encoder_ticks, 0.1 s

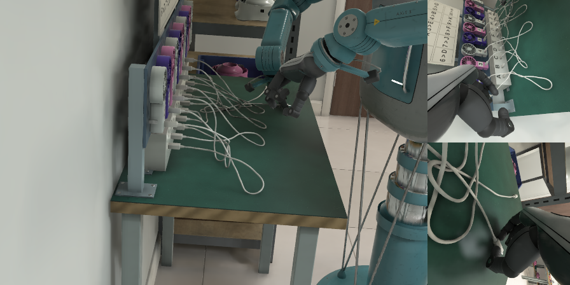R joints 52 59 -88 111 62 -110 151, 235 -370 -1, -47 8 -88, -18 -98 0, 5, tips 18 32 106, 18 62 108, 6 43 74. L joints 113 60 -121 122 61 -29 -8, 498 191 201, 48 12 -87, -22 97 1, 18, tips 17 -24 106, 17 -70 108, 7 -44 75. Torso joints 292. Base. Camera 940 1234 605, -27 -88 -39, -96 27 6
2636,2718,1041,3314,2752,802,3766,5,18,32,106,18,62,108,6,43,74,3332,2726,672,3436,2737,1718,1956,18,17,-24,106,17,-70,108,7,-44,75,292,0,0,2048

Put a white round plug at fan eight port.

2635,2715,1040,3309,2750,808,3763,2,18,33,107,18,58,108,6,44,74,3333,2726,672,3436,2738,1718,1955,18,17,-24,106,17,-70,108,7,-44,75,292,0,0,2048
